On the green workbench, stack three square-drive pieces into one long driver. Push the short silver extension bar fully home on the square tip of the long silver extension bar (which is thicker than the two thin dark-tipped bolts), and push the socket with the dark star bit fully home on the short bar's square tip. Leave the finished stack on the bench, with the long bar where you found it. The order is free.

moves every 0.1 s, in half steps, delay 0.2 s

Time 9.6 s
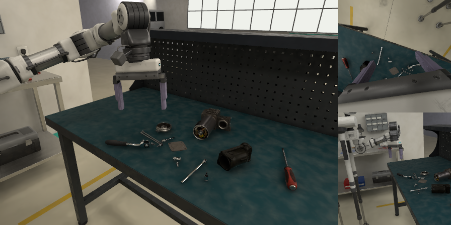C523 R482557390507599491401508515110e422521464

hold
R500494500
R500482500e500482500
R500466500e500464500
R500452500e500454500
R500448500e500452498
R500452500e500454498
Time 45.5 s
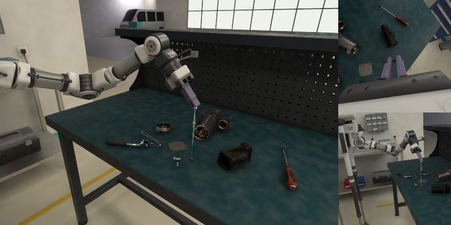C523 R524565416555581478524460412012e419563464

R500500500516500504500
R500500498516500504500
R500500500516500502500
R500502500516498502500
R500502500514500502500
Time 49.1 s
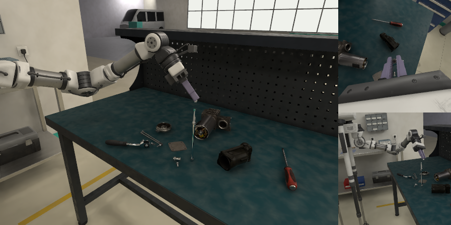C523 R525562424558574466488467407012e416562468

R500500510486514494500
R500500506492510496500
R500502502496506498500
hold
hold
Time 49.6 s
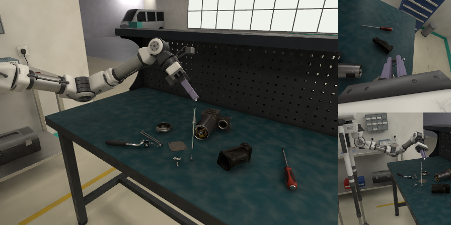C523 R525562427556564447472455415012e412567468

hold
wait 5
R496500482500500498500
R492500466500502498500
R492498462500504498500
R496498470500504498500
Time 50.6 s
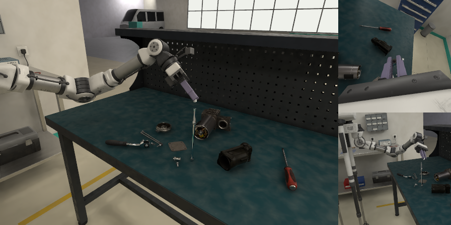C523 R524562424556564447471455415012e412568468

R498504482
R500510492
R500512496
R500510496
R502508494
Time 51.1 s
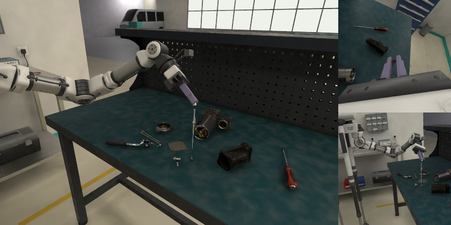C523 R523563418555563446469455416012e412570467

R502508494
hold
hold
hold
R500498502
R500496502
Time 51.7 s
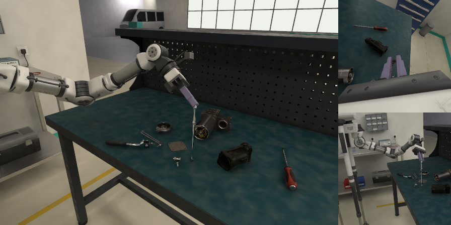C523 R523565417556563446469455416012e412571466

R500494500
R500496496
R502500494
R504500496
R504500496
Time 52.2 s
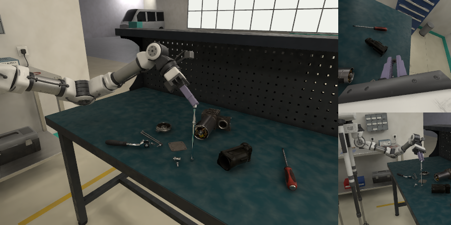C523 R523564417555563446469455416012e412570466

hold
hold
R498500498
R496500498
R496500498
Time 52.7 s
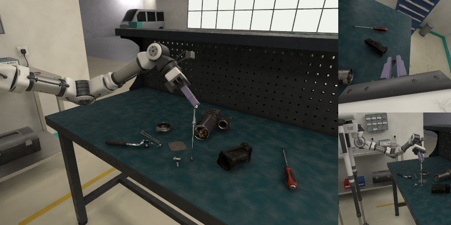C523 R524564416555563446469455416012e413570466

R496500498
hold
hold
R504500500
R504500500502500500500
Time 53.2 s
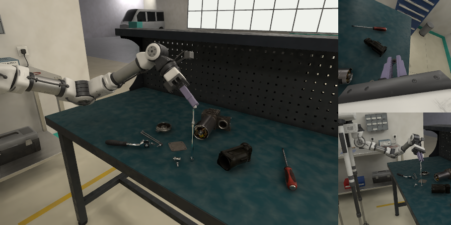C523 R523564416555563446469455416012e412571466

R502500500506500500500
R500500500510500502500
R500502500512500502500
R500502498514500502500e510488498
R500502498516500504500
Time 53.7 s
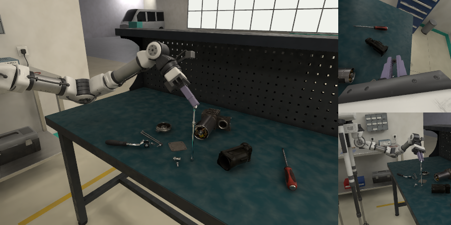C523 R524564416555566449469460414012e413569466

R502502498518500504500
R502502498518500504500
R500502500518500504500
R500502500516500504500
R500502500516500504500
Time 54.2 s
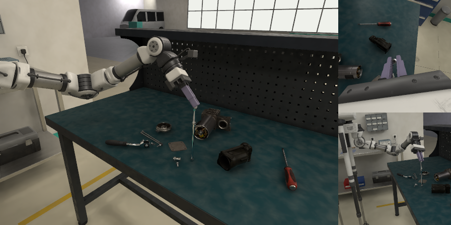C523 R524564415553575460470473409012e416564466

R500502500516500504500
R500502498516500502500
R500504498514500502500
R502504498512500502500
R502504500514500504500
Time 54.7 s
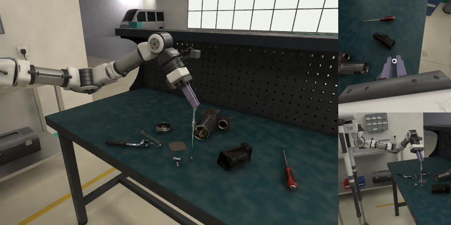C523 R524565415551582472471486405012e419558466

R500504502514500504500
R500504502514500504500
R500506500514500504500
R500506500512500502500
R500506500506500502500
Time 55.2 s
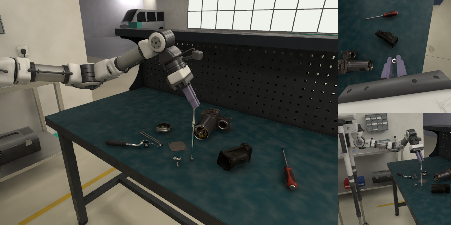C523 R524565416548586483471497404012e422553466

R500506500502500502500
hold
hold
R502502502498500500500
R502500502496500500500
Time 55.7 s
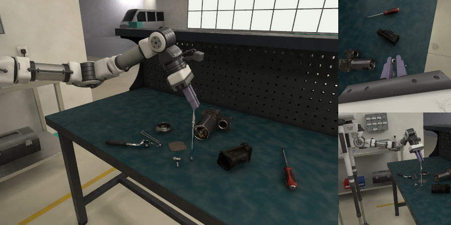C523 R523565415548587487471501404012e423551465

R500498502
R500498502
R500496502
hold
R500494500
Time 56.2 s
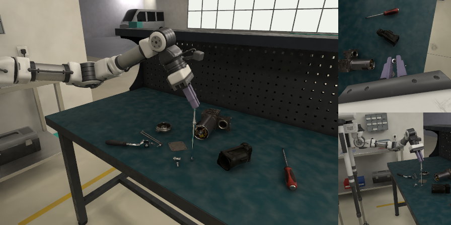C523 R524565416548587485471500404012e423551465

R500494500
R500492500
R500488500
R502484504494506496500
R504484508488514494500
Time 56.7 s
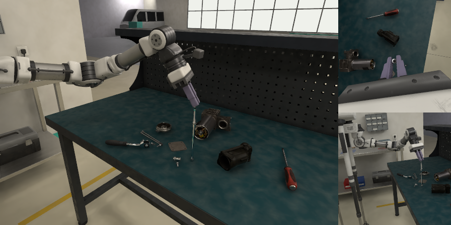C523 R524563416548587485471500404012e423550465

R506492514480522490500
R508500518474528486500
R508504520470530484500
R508504518470532484500e484546496
R508504518470532486500e492538490
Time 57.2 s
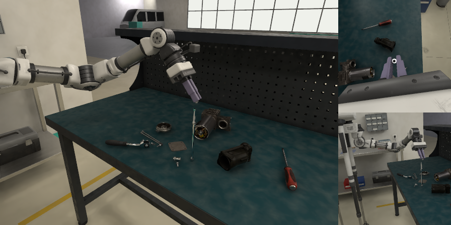C523 R525561419550578463454488412012e419555468

R506504518472530486500e498530488
R504502518476526486500
R504502514480520490500
R502502508486514494500
R502502504492510496500
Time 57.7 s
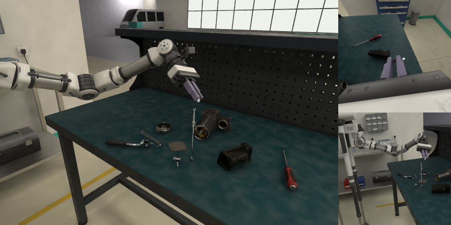C523 R527562424544559432430475433012e417564466

R500500502
hold
hold
hold
hold
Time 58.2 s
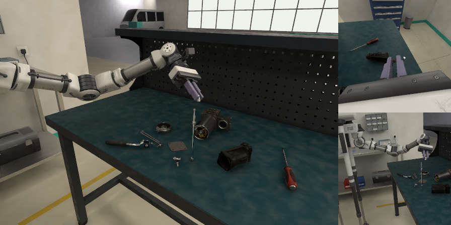C523 R527562425542554427426474438012e418564464

hold
hold
hold
hold
hold
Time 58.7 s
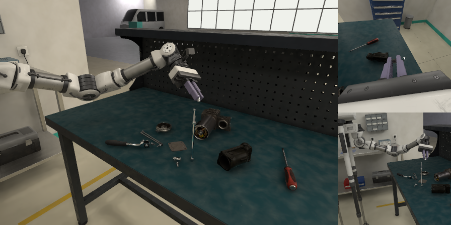C523 R527562425542554427426474438012e418564464

R490500484500506498500
R480500470500510496500
R480500466500510496500
R484500474500508496500
R490506482500506498500
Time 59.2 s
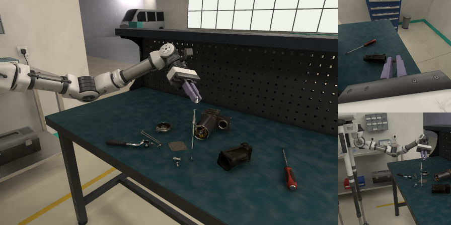C523 R524562421539553425423475442012e418566464

R496510492
R500510496
R502510496
R502508494
R502508496
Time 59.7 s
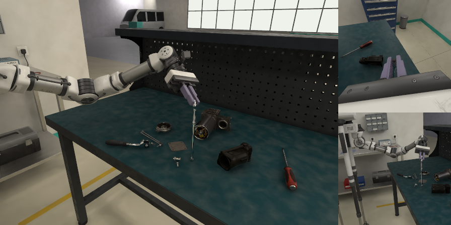C523 R523564418537553424420476444012e417568463

R500504498
hold
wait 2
R500498500
R500494502
R500494500
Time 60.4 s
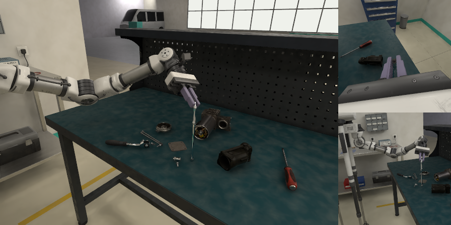C523 R523565417537553424420476444012e417569463

R500498496
R502500494
R504500496
R504500496
hold
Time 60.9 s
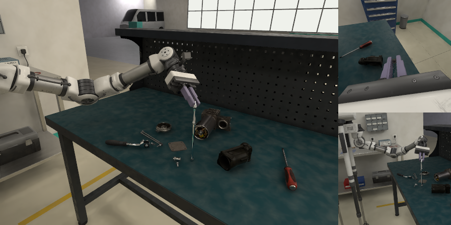C523 R523564416537553424420476444012e417569463

hold
R498500498
R496500498
R496500498
R496500498
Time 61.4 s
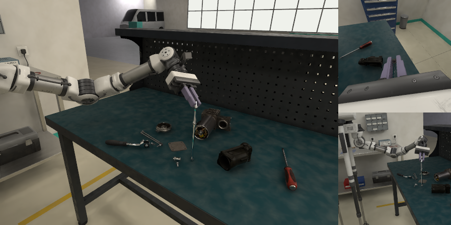C523 R523564415537553424420476444012e417568463

hold
R500500500
R504500500
R504500500502500500500
R502500500504500500500
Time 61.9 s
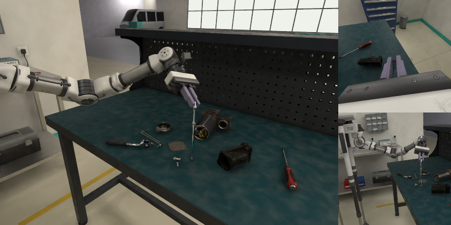C523 R523564415537553424421476444012e417569463

R500502500508500502500
R500502500512500502500
R500502498516500502500
R500502498518500504500
R502502498518500504500
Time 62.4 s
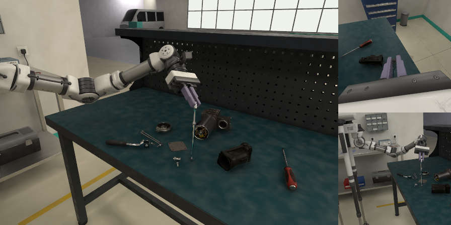C523 R523564415537558427421479443012e418567463

R500502498518500504500
R500502500518500504500
R500502500516500502500
R502502498516500502500
R500502498516500504500
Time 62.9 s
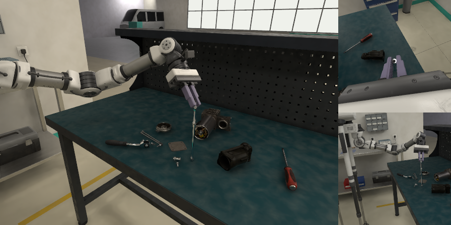C523 R523564415535570438421486440012e420560464

R500504498514500504500
R500504500514500502500
R500504500514500502500
R502504500514500502500
R500504500514500504500
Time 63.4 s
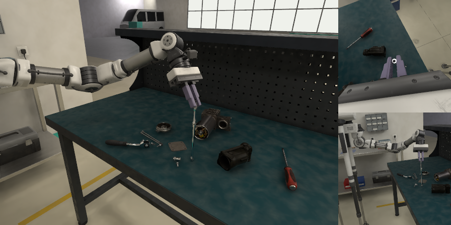C523 R523565415533580450422494438012e423554464

R500506500514500504500
R500506500512500502500
R500506500512500502500
R500506500508500502500
hold
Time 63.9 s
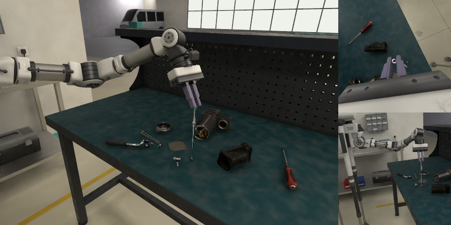C523 R523565415532586459422499438012e424550464

hold
R502502500498500500500
R502500500496500500500
R500498500
R498496502
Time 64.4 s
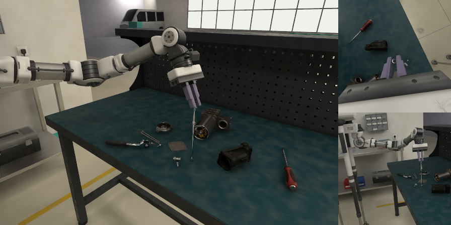C523 R523565415531587462422501438012e425549464

hold
R500496502
R500496500
R500494500
R500492500
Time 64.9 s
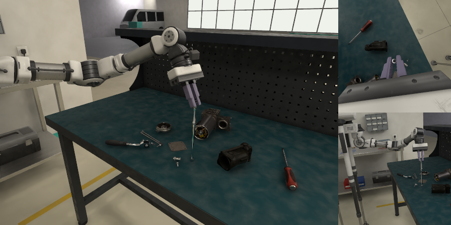C523 R523564415531587461422500438012e425549464

R500486500e506498494
R500470500502500500500
R498454504506500500500
R490452518524500496500
R482458532542500492500
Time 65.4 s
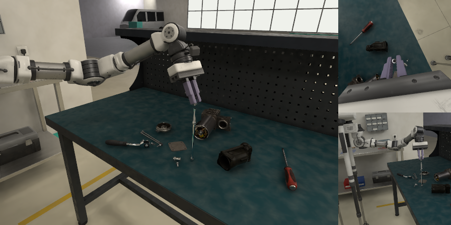C523 R523561415531587461422500438012e426548463

R478460542552500490500
R476460546556500490500
R474458546558498490500
R474456546560498490500
R476454546560500490500
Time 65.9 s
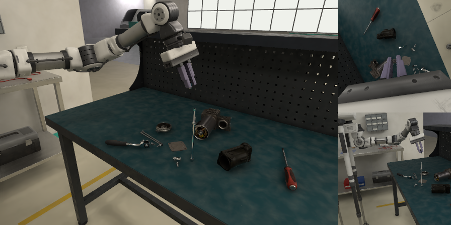C523 R519549424538592495423529443012e424533467

R476452544558500490500e478422510
R474452544558498490500e474418508
R474450544558498490500
R474448542558500490500
R474448540558500490500
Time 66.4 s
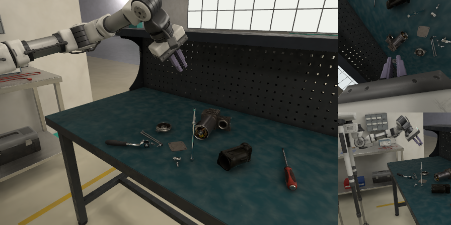C523 R512536436547577544429562468012e419514470

R474446540558498490500
R474446538558498488500
R474446536556498488500
R476448534554500490500e476458496
R480460526542500494500e484480502
